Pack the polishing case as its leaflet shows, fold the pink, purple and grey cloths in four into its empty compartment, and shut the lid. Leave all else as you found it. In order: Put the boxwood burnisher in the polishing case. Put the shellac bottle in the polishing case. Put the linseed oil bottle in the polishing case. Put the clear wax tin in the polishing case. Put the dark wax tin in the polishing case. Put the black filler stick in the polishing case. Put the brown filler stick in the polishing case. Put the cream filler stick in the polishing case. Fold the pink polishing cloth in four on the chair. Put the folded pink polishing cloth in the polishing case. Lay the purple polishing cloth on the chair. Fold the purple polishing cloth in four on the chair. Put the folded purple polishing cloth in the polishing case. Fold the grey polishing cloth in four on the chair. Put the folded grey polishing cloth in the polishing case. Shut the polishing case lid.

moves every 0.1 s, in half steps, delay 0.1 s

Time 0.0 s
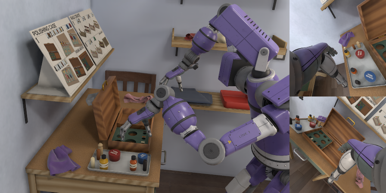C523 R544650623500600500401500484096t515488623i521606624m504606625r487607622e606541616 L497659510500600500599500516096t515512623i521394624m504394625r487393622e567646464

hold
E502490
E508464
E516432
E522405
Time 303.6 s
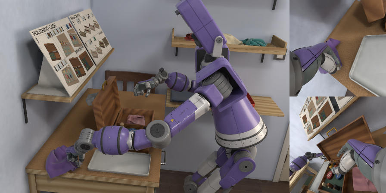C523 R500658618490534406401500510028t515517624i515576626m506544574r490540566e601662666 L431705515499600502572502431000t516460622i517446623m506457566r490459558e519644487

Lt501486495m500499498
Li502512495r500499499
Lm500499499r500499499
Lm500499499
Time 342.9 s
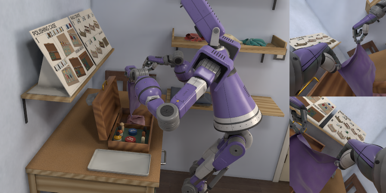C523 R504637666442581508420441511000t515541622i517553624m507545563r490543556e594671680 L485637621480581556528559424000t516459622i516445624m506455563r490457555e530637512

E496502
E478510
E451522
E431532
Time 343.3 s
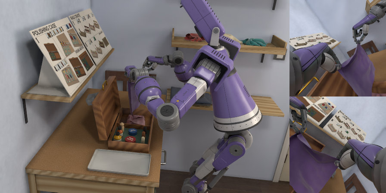C523 R504637666442581508420441511000t515541622i517553624m507545563r490543556e594671680 L485637621480581556528559424000t516459622i516445624m506455563r490457555e530637512

E431531
E453522
hold
hold
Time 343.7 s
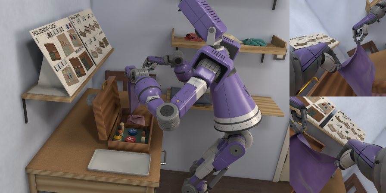C523 R504637666442581508420441511000t515541622i517553624m507545563r490543556e594671680 L485637621480581556528559424000t516459622i516445624m506455563r490457555e530637512

hold
hold
hold
hold
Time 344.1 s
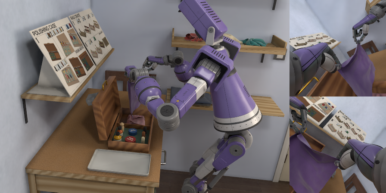C523 R504637666442581508420441511000t515541622i517553624m507545563r490543556e594671680 L485637621480581556528559424000t516459622i516445624m506455563r490457555e530637512

hold
hold
hold
hold
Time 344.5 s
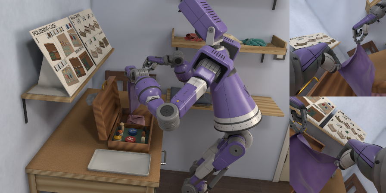C523 R504637666442581508420441511000t515541622i517553624m507545563r490543556e594671680 L485637621480581556528559424000t516459622i516445624m506455563r490457555e530637512

hold
hold
hold
R503500508501500502500 L504500507
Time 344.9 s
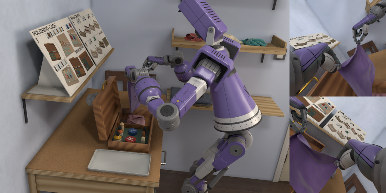C523 R504637666442581508420441511000t515541622i517553624m507545563r490543556e594671680 L485637621480581556528559424000t516459622i516445624m506455563r490457555e530637512

R504500518500502504500 L508500516500498500500
R507502533500502507500 L515502531498496501500
R509502544502502511500 L522502543501494502500
R510504553503504512500 L524500549501492502500
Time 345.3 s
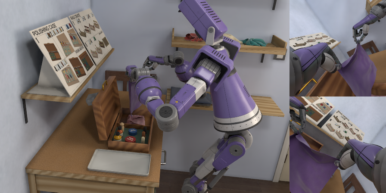C523 R505637671439579509422438511000t515541622i517553624m507545563r490543556e601671683 L487637625479581555530559425000t516459622i516445624m506455563r490457555e528642517

R511504555503504512500 L525502551500492500500
R511504555502504511500 L524500549501492502500
R511504555500504512500 L525500551501492502500
R511504555501504513500 L525502551500492500500
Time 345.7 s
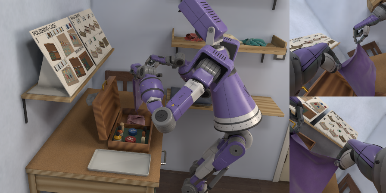C523 R507638683433573513428432512000t515541622i517553624m507545563r490543556e612671687 L492638636475580554534560427000t516459622i516445624m506455563r490457555e526651530

R510504557503506512500 L526502552500494500500
R509502556503504512500 L523500552501494502500
R511504555501504513500 L522500550501492502500
R511504555501504513500 L524502549501492502500
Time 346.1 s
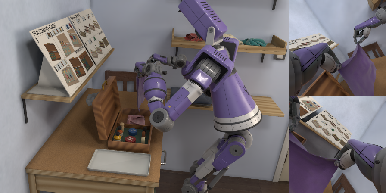C523 R509638695427566516435425513000t515541623i517553624m507545563r490543556e622669689 L498638647472580553537560430000t516459622i516445624m506455563r490457555e526658545

R511504555502504511500 L526502550501492502500
R511504555502504511500 L524502549501492502500
R513508551502504511500 L524504546500492500500
R513510539 L523510537500494500500
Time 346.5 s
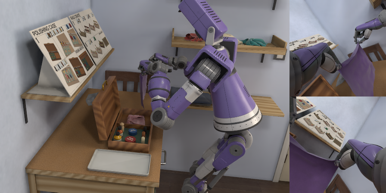C523 R512639707422559519442420513000t515541623i517553624m507545563r490543556e630666692 L503638658468579552541561432000t516459622i516445624m506455563r490457555e529663560

R512512530 L521514529500496500500
R511512526499498498500 L518516524499496498500
R513514525 L515518521497496499500
R515516524499498498500 L517520520497496499500
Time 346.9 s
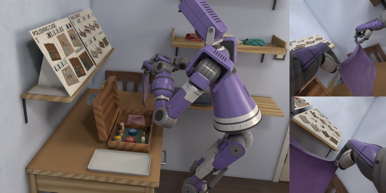C523 R515642714421559518443419513000t515541623i517553624m507545563r490543556e635662695 L507641664467580550544560434000t516459622i516445624m506455563r490457555e533666566

R514516522500498496500 L517520520499496498500
R513514520 L517520520499496498500e501500513
R513514520501498497500 L514518519497496499500e488492507
R510510515499498498500 L510512513e493494507
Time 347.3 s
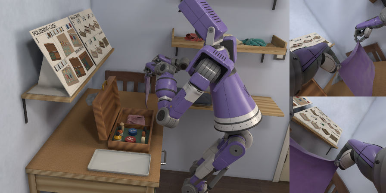C523 R518645719422561517441420513000t515541623i517553624m507545563r490543556e641657699 L511646669466581548546559434000t516459622i516445624m506455563r490457555e534666569

R507506507 L507508507499498498500e501500506
R504504502499500498500
R501502502
L500500500
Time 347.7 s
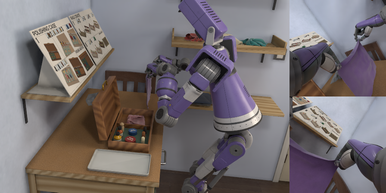C523 R519646720423562516440421513000t515541623i517553624m507545563r490543556e642655700 L512647670466581547548558434000t516459622i516445624m506455563r490457555e535666570

hold
hold
hold
hold
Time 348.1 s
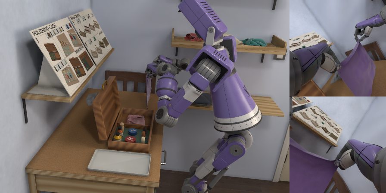C523 R519646720423562516440421513000t515541623i517553624m507545563r490543556e642655700 L512647670466581547548558434000t516459622i516445624m506455563r490457555e535666570

hold
R497502499 L498502501
R494506501499498498500 L494506501
R489512502500498496500 L491512501499500498500
R485516502500496496500 L487518501496500498500
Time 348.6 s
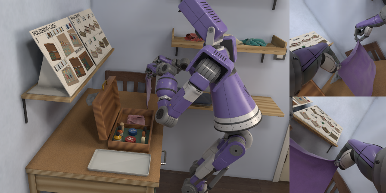C523 R518647721423562515439422512000t515541623i517553624m507545563r490543556e641655701 L512648670466581547548558434000t516459622i516445624m506455563r490457555e535666570

R482518502500496496500 L484520501496500498500
R482520502499496494500 L484520501496500498500
R482520502499496494500 L484520501496500498500
R480520503499496494500 L480520503496500498500
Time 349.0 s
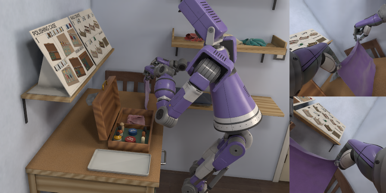C523 R515652721426566513435425511000t515541623i517553624m507545563r490543556e638653705 L508653670467583544549555432000t516459622i516445624m506455563r490457555e534666568

R473522503499498491500 L474522504495500496500
R466526502498500489500 L467526504495500496500
R464528503498500489500 L464528503495500496500
R464528503498500489500 L463528502494500494500
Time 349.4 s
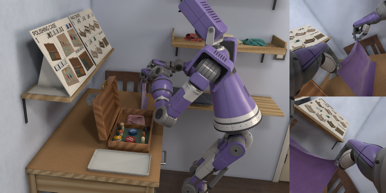C523 R508657721430571511430429511000t515541623i517553624m507545563r490543556e631653707 L502658671470586541550551430000t516459622i516445624m506455563r490457555e532665568

R464526503500500488500 L464528503494500494500
R464528503500500488500 L464528503495500496500
R464528503498500489500 L464528503495500496500
R464528503498500489500 L464528503492500495500
